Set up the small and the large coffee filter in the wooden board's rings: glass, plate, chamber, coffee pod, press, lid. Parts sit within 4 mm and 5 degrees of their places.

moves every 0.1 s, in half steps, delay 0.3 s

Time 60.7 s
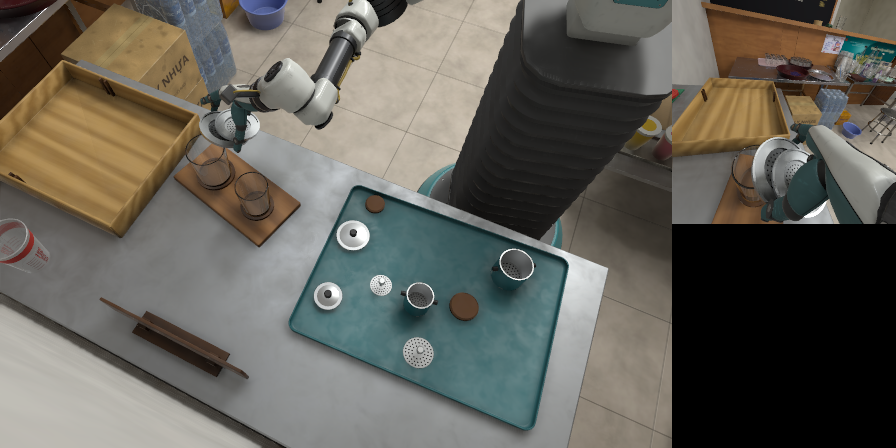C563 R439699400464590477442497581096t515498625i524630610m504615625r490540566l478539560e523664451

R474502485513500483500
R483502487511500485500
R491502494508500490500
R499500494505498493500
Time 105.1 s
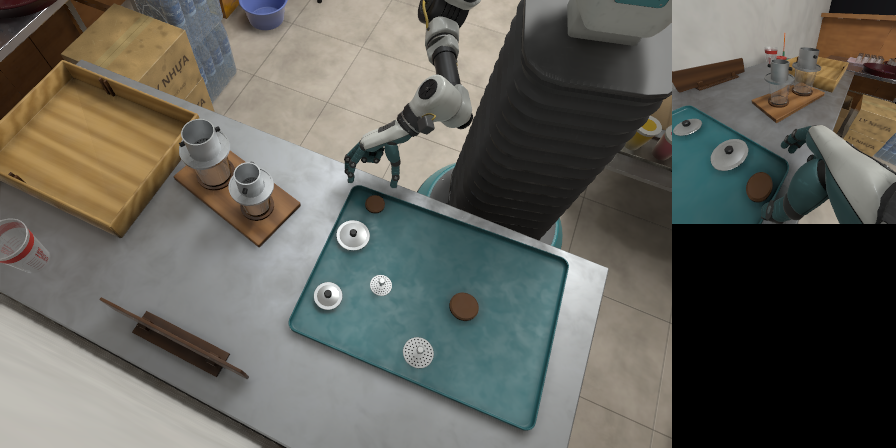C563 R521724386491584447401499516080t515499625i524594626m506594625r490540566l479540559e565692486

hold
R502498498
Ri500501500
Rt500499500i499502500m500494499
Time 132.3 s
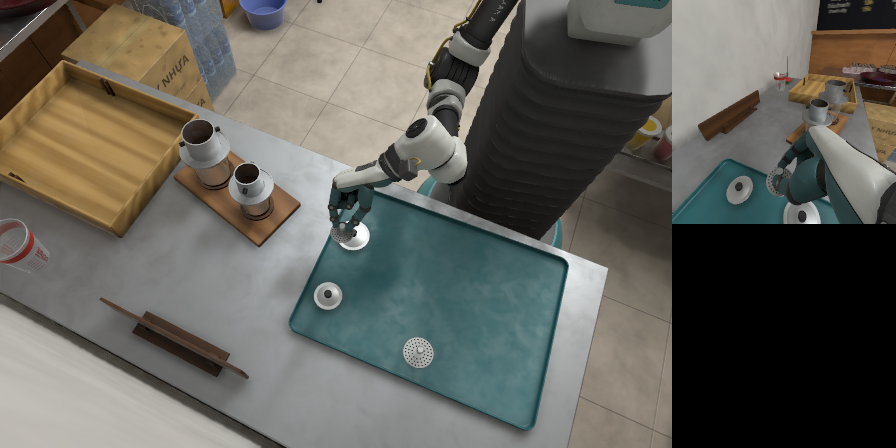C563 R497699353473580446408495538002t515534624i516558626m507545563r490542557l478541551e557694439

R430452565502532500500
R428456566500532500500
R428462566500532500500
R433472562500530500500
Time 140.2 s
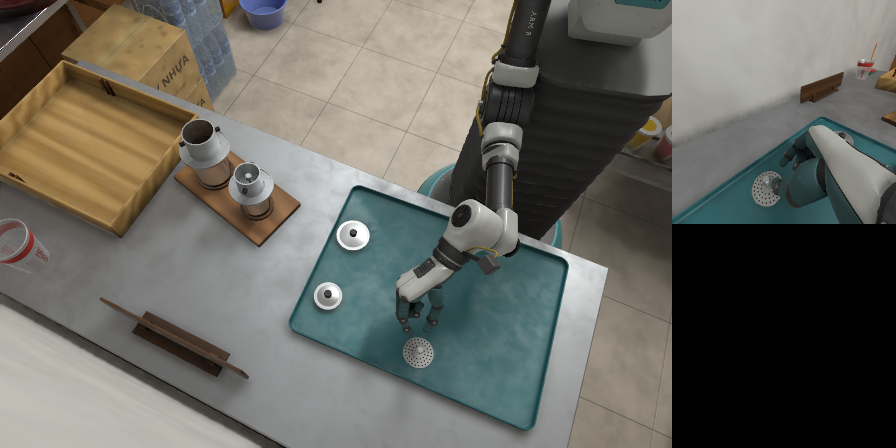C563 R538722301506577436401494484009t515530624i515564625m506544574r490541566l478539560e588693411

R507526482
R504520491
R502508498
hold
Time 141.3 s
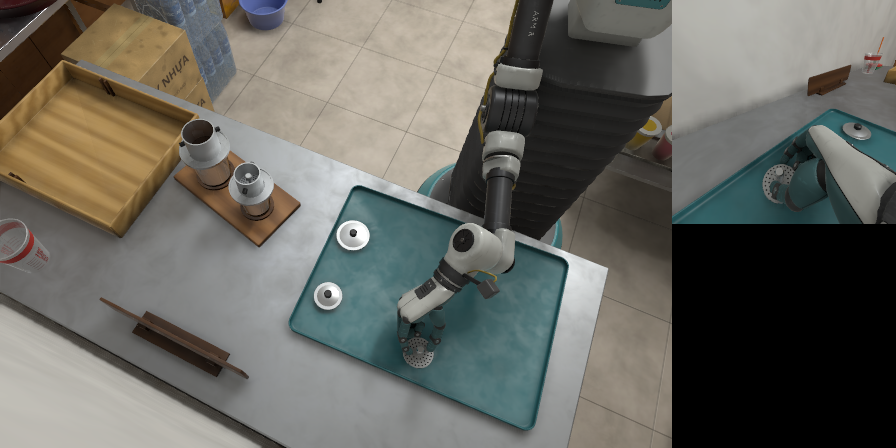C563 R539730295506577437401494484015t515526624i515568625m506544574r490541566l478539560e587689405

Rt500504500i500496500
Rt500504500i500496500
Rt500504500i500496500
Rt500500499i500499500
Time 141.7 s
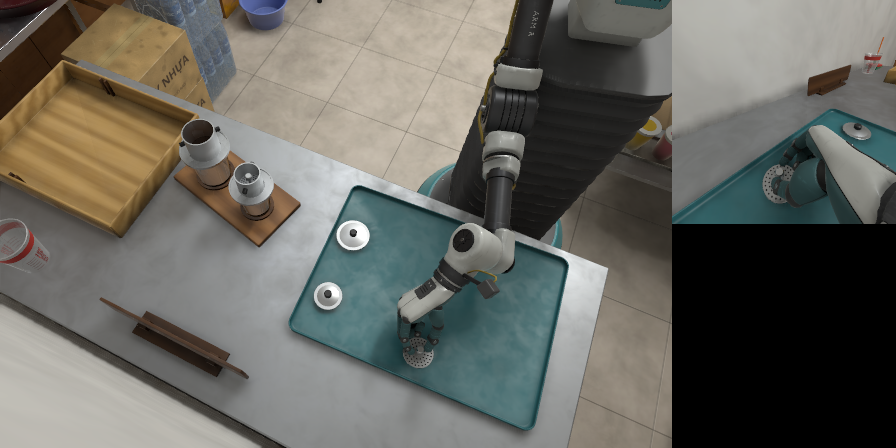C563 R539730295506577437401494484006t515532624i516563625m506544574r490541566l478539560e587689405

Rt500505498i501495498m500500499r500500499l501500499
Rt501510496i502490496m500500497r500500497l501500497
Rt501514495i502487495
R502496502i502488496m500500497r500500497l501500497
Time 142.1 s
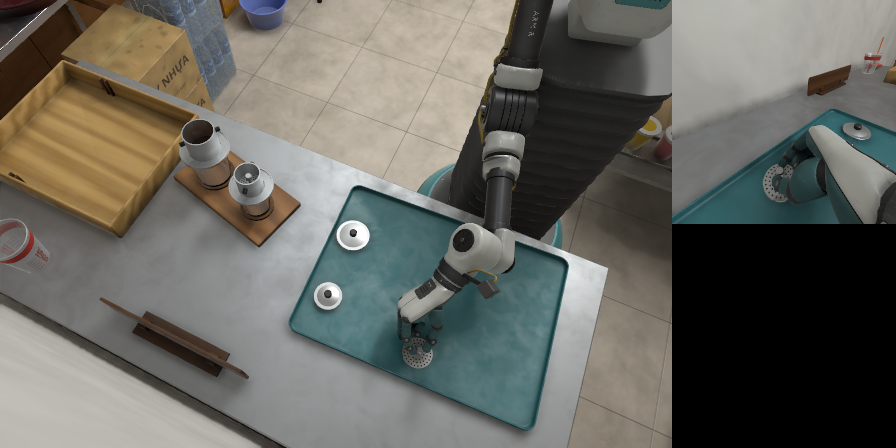C563 R539730295506577437401494484003t515534624i516560625m506544574r490541566l479539560e587689405

R499486506500502500500t502513496m500500497r500500497
R493468514500504500500m500500497r500500497l500500498
R479448527500510500500m500500497r500500497l500500498
R460438547500516500500
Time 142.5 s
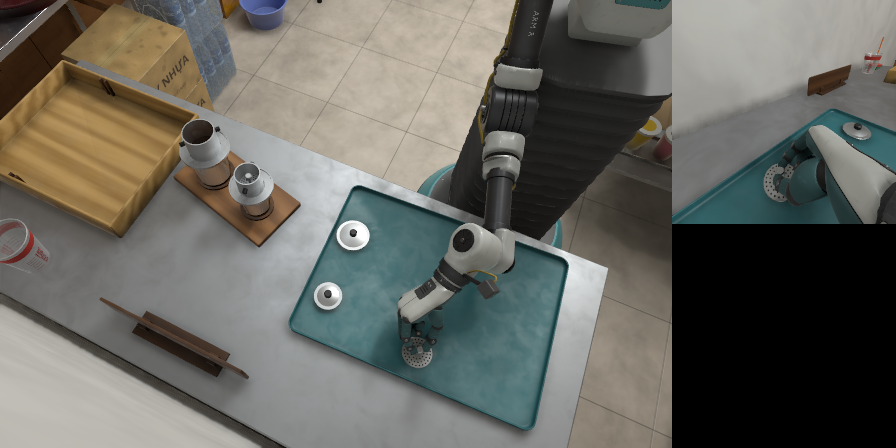C563 R539729295505577437401495485001t515536623i516559625m506544570r490541562l479539556e587689405

R445434562500522500500m500500497r500501497l500501498
R437440572500526500500
R433442575500528500500m500500497l500501498
R433448575500530502500m500500497r499501498
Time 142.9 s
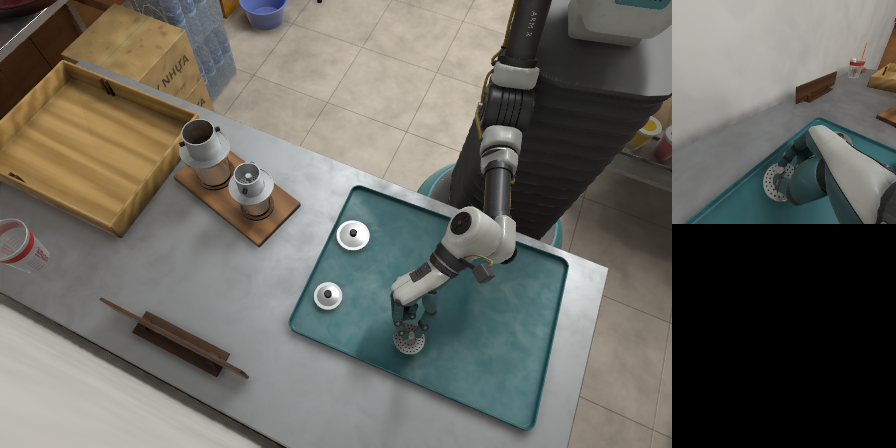C563 R531719304499577437400495495001t515536623i516559625m506544567r490541559l479540554e585692410

R433450575500530502500
R432452577500530500500
R430454577500530500500m500501499r500501499l500501499
R430456577500530500500
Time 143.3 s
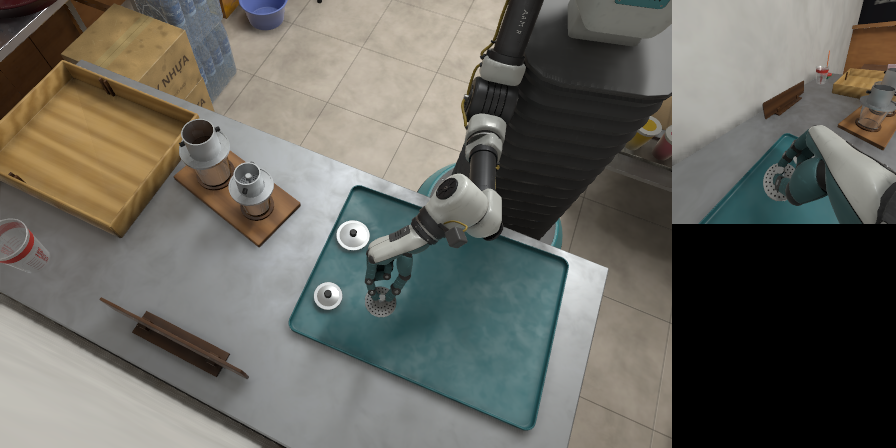C563 R517708319486577438401494515001t515536623i516559625m506544563r490542556l479541552e578694417

R430456577500530502500
R430458579500530502500
R430460577500532500500
R430458577500532500500
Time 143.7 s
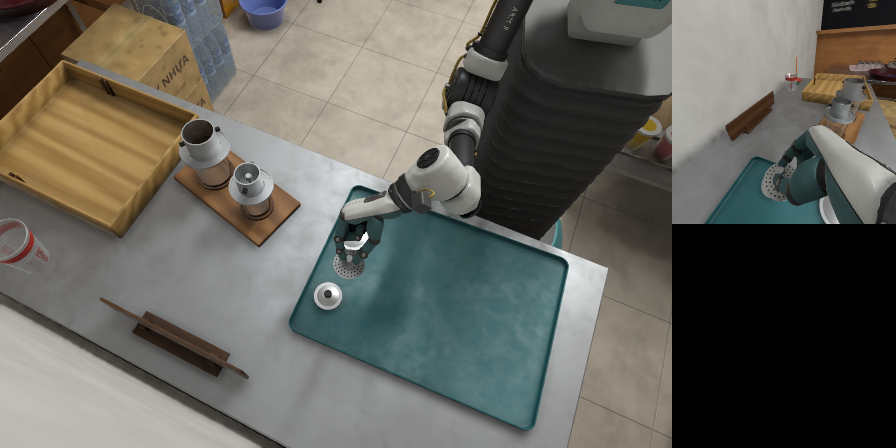C563 R502700334474577442406495535001t515536623i516559625m506545562r490543556l478542551e567694423

R430460577502530500500
R430462579502530500500
R430464579500530500500t503512497
R428464580500532502500
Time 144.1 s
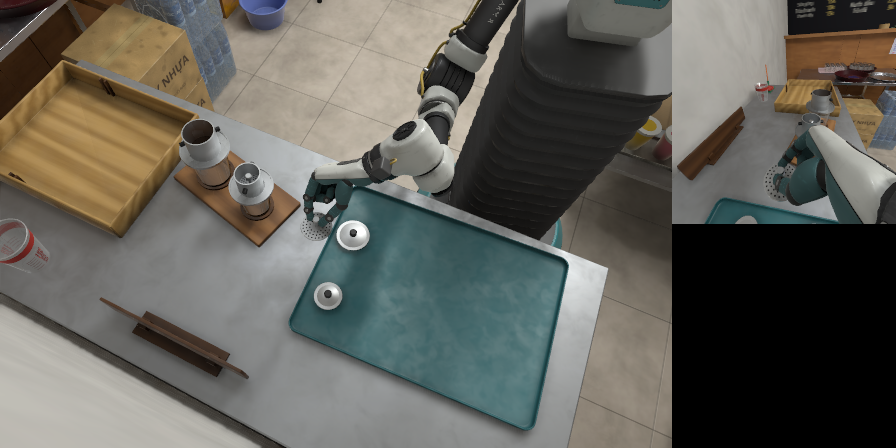C563 R486692350462577449416495554001t515536623i516559625m506545562r490543556l478542551e554690429

R428464578500532502500
R430466577502532500500
R428468580502530500500
R428470578500530500500
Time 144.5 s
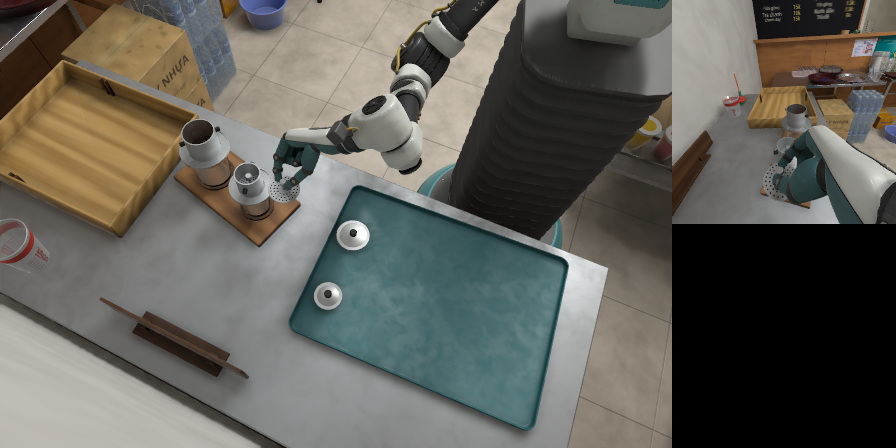C563 R469685369450577459432494573001t516536624i516559625m506545562r490543556l478542551e541683437

R428472578500532500500
R426474580500532500500
R431480575500530502500
R438488568500526502500
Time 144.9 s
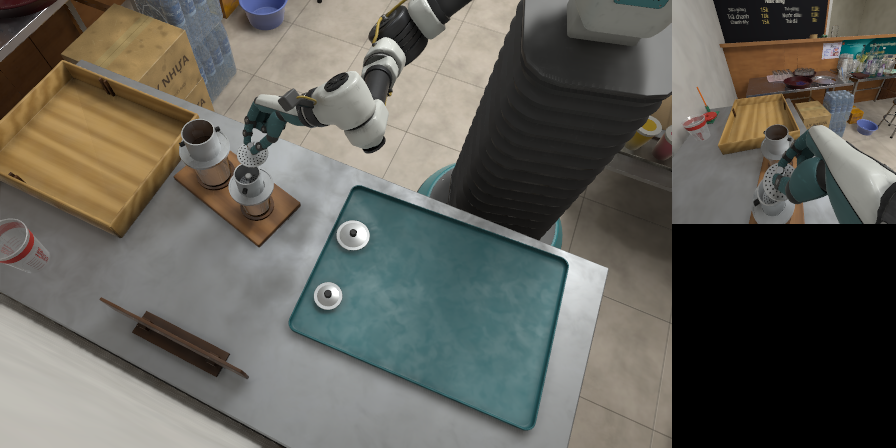C563 R455680383444577470447495584001t516536624i516559625m506545562r490543556l478542551e529673444

R452500555500522500500
R465512540502516500500
R482514522502510500500
R494510509
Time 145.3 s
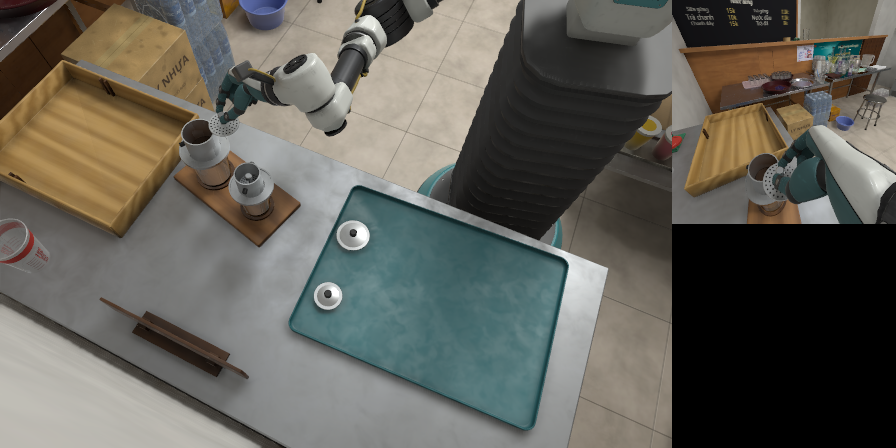C563 R442679397439577481463495593001t516536624i516559625m506545562r490543556l478542551e523665448

hold
hold
hold
R487496495498500500500
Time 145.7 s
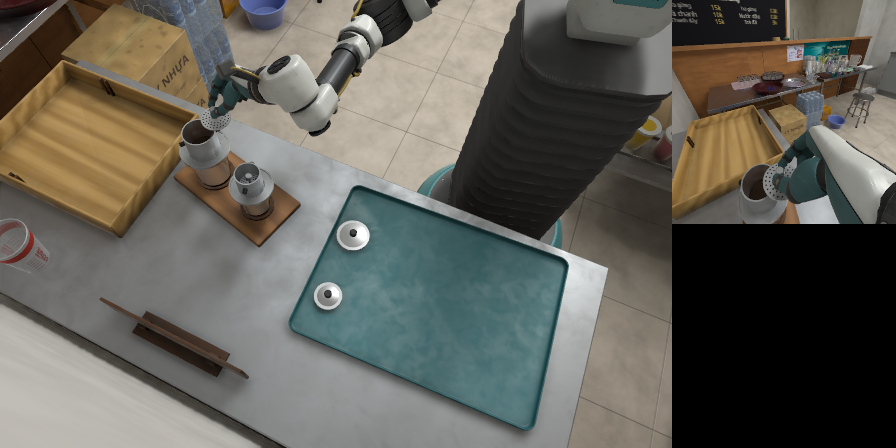C563 R439681400439577484468494594001t516536624i516559625m506545562r490543556l478542551e523665447

R469498490498500498500
R460502484
R460508484498500498500
R471512487498500498500
R484516493
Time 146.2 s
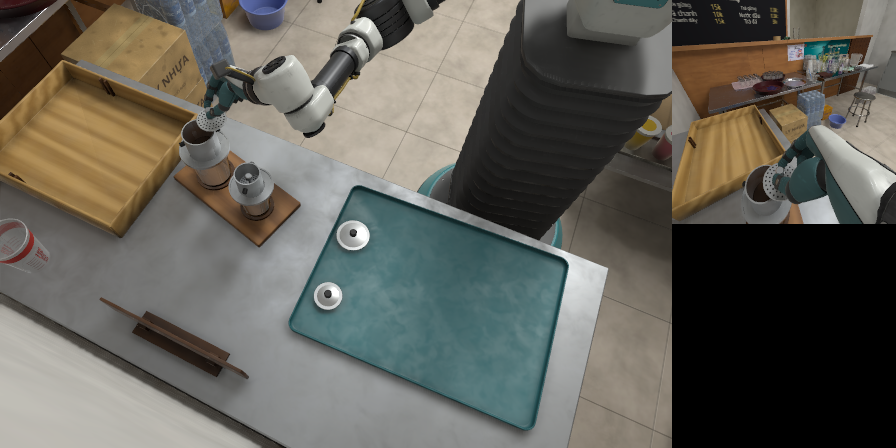C563 R433682399439578483468495595001t516536624i516559625m506545562r490543556l478542551e524665440

R496514499
R500510502
R503512504
R504520501
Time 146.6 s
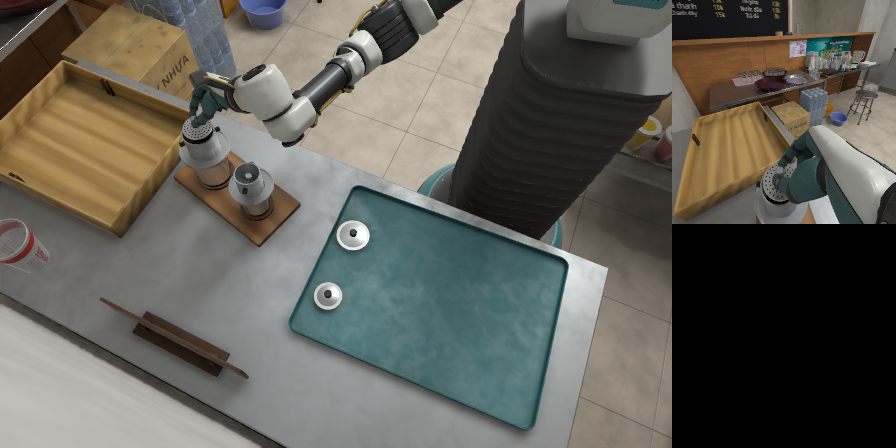C563 R429685396440578483468496595001t516536624i516559625m506545562r490543556l478542551e526665433

R504522501
R504522501
R502522502
R502520502
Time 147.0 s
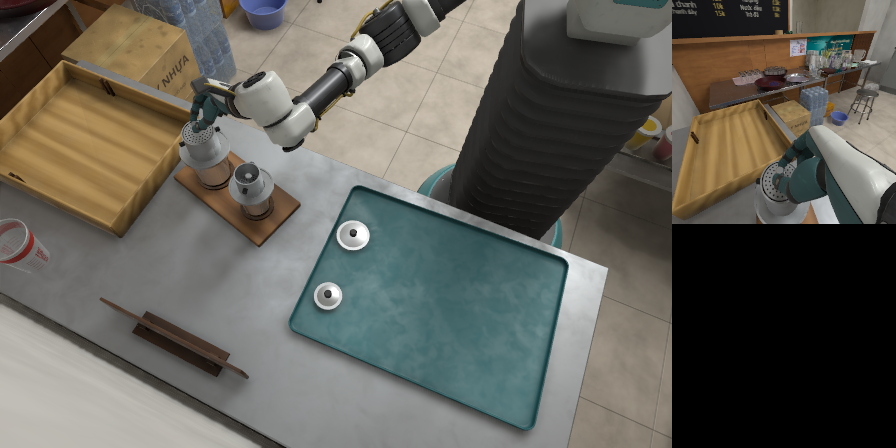C563 R429690396440578482468496595001t516536624i516559625m506545562r490543556l478542551e527666433

R504510501
hold
hold
hold
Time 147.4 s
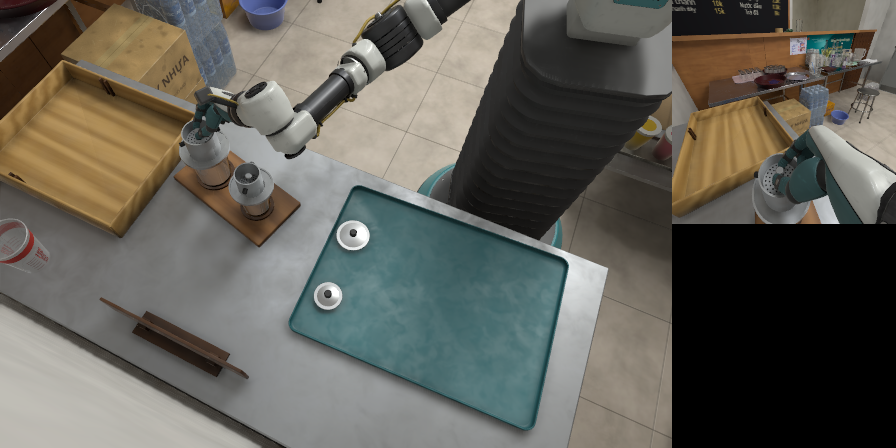C563 R429694396440578482468496595001t516536624i516559625m506545562r490543556l478542551e528667432

Rt501506498i500494498
Rt500499500i500499500
Rt500498500i500502500
Rt500498500i500503500
hold
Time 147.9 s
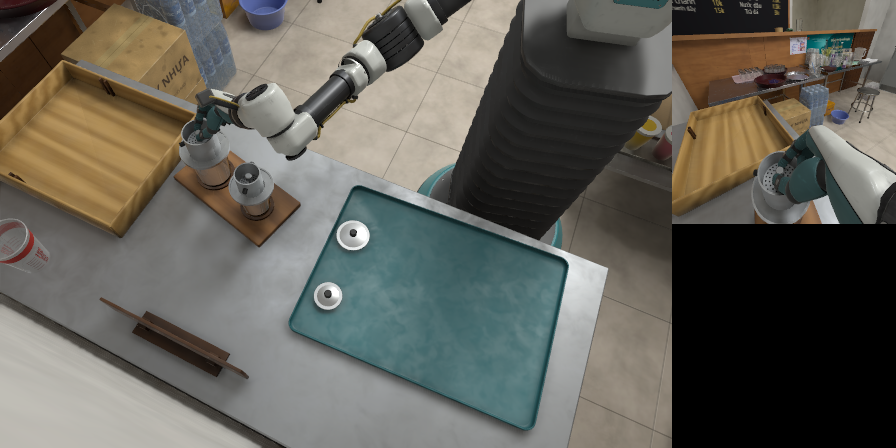C563 R429695396440578482468496595003t516535624i516560625m507545562r490543556l478542551e528667432

Rt500498500i500501500m500500501
Rt500498500m500500502r500497503l500499501
Rt500498500m500499507r500498506l501498505
Ri499500500m500499505r500499505l500498504
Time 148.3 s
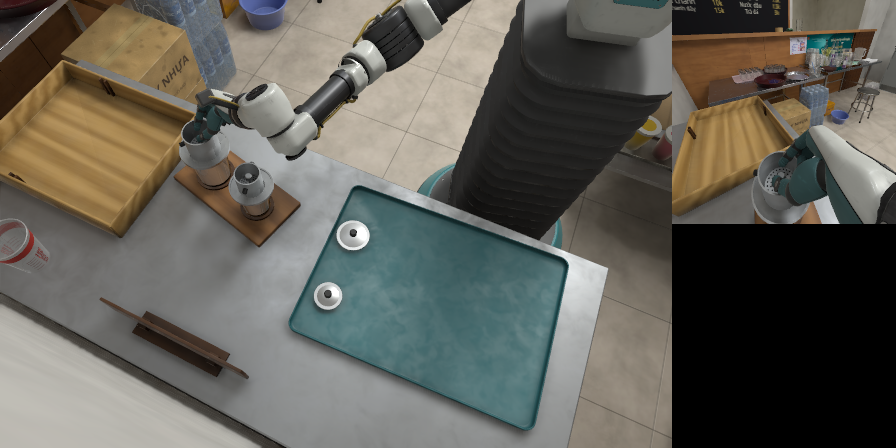C563 R429695396440578482468496595006t515533624i516563625m506545562r490543556l478542551e528667432

Rm500499507r500500503l501499506
Rm500500505r500500502
R502494502m500500505r500500502l501500504
R502478502r500500502l500500502
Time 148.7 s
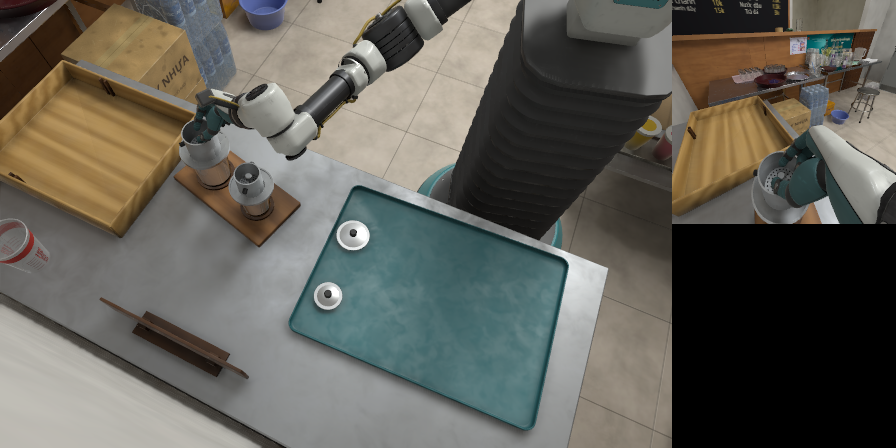C563 R429695396440578482468496595008t515531624i516563625m507544568r490540561l478540555e528667432

R504462501498498500500r500500502
R515452493498496500500r500500502
R527454482500492500500r500500502
R549468460498484502500
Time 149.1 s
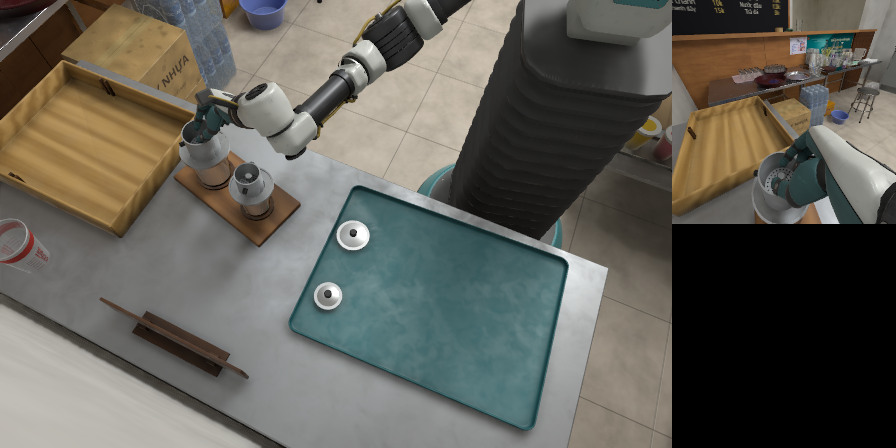C563 R429692396440578482468496595007t515531624i515563625m507544574r490540564l479539559e527666433

R568486441497478505500
R580504431497474505500
R580514429496472503500
R579522427496472503500
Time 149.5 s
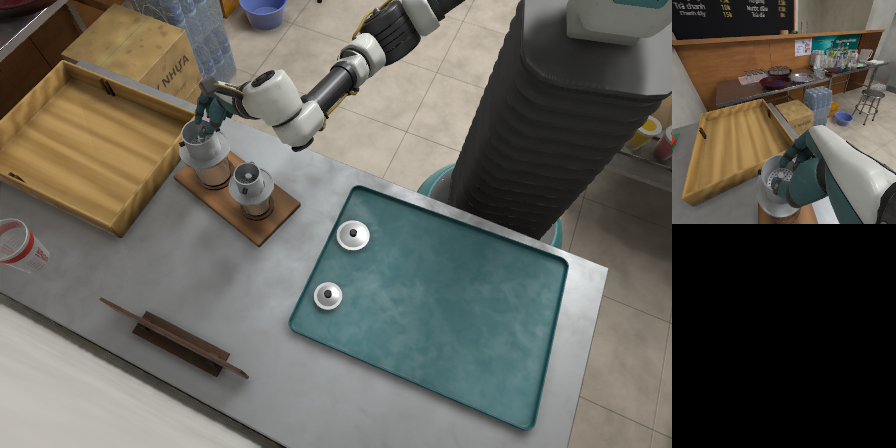C563 R437685388441577475458497591008t515531624i515563625m507544574r490540566l479539560e528669437

R578526429496474503500
R578530429496474503500
R576530430496474503500
R576534432496474503500
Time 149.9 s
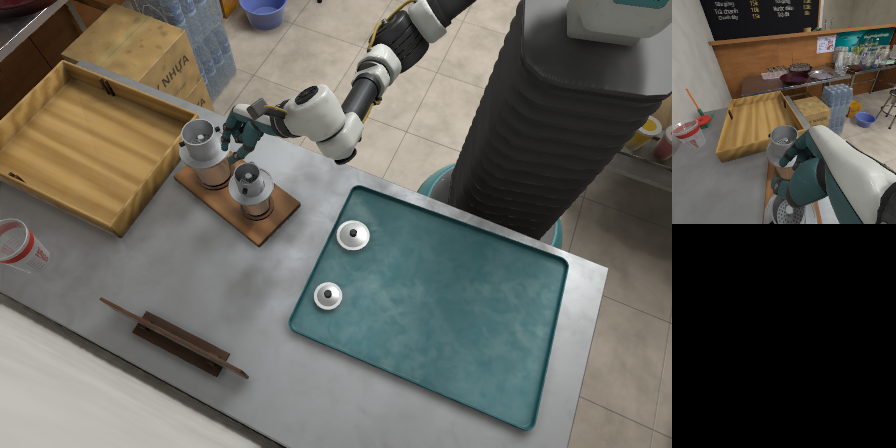C563 R451689375445575464444498582008t515531624i515563625m507544574r490540566l479539560e535677436

R574534432495474503500
R574538432495474503500
R574540432495474503500
R574542434496474503500
